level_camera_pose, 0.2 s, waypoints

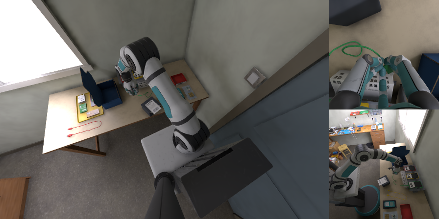R -255 769 562, 10 99 -7, -86 12 49, 17, tips 0 -12 145, 10 -3 144, 15 12 146, -14 11 146, -11 -3 144. Base. Camera 1693, 0 89 46, 100 0 0
R436692390510599493414512549017t500500500i500500500m500500500r500500500l500500500 B500500500

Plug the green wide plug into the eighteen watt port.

R440692395508599491424512564002t500502499i499500499m493498498r507498498l501500499
